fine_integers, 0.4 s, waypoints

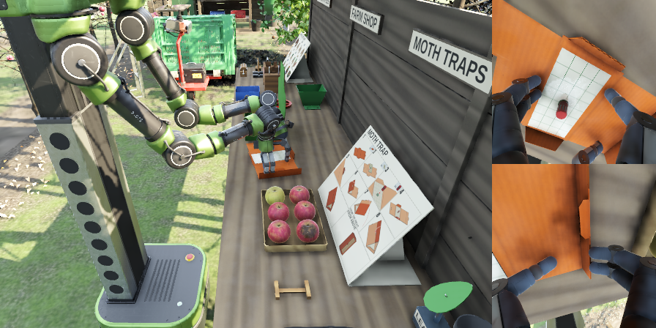R 548 58 18, 6 -27 -96, 18 -94 28, 42, tips 0 -32 129, 12 27 127, -12 27 127. L 602 208 17, 1 2 -100, 58 -81 -1, 96, tips 0 56 145, 12 -57 146, -12 -57 146. Base. Camera 509 -1011 732, -4 85 -53, 100 2 -3
54761,5825,1826,28467,2657,514,4197,0,-3180,12946,1151,2717,12725,-1152,2737,12710,60187,20847,1676,-29781,-9607,-301,9550,0,5580,14472,1151,-5652,14595,-1151,-5710,14552,0,0,0

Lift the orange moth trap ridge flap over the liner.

55548,3807,454,30341,2879,127,3484,0,-3166,12923,1152,2147,12868,-1151,2097,12895,59658,20789,-287,-29884,-9710,-61,8048,0,5401,14541,1151,-5232,14722,-1152,-5362,14697,0,0,0
